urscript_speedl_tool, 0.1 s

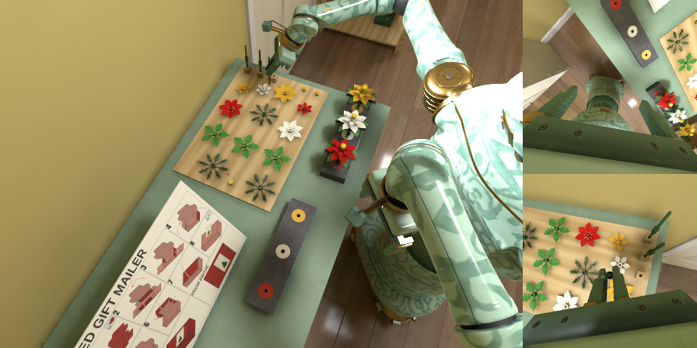R -4 821 803, -50 87 -1, -1 0 100, 11. L 203 624 210, 0 100 0, -24 0 97, 110. Base. Camera 1696, -3 89 45, 100 4 0

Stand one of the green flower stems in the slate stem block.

speedl(in_tool([0.060, -0.231, 0.036, 0.24, 0.00, -0.46]), a=5) # right
rq_move(235) # right
speedl(in_tool([0.000, 0.000, 0.000, 0.00, 0.00, 0.00]), a=5) # left
rq_move(0) # left
set_base([0.000, 0.000, 0.00])
